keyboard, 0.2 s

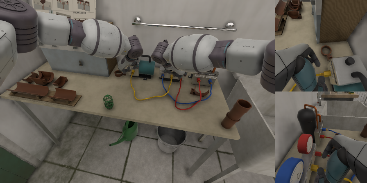R 234 498 690, 0 86 51, 94 17 -28, 20, tips 24 30 134, 25 86 135, 9 54 92. L -42 500 746, 39 81 43, 91 -40 -8, 20, tips 24 -30 133, 25 -86 135, 9 -54 92. Base. Head 16 43. Camera 593, 0 69 73, 100 0 0

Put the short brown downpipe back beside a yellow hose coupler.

R> middle 0 0 1
